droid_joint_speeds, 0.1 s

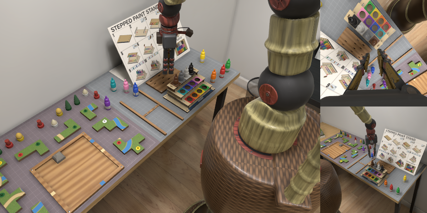R joints 46 14 39 94 1 33 -63, 391 -370 963, 0 1 -100, -28 96 1, 26. Torso joints 317. Base. Camera 229 581 1722, 14 -68 -72, -98 -20 0

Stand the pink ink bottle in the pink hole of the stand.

[-0.31, 0.39, -0.13, -0.43, -0.03, 0.19, 0.10, 0.76, 0.000, 0.000, 0.000, 0.00]
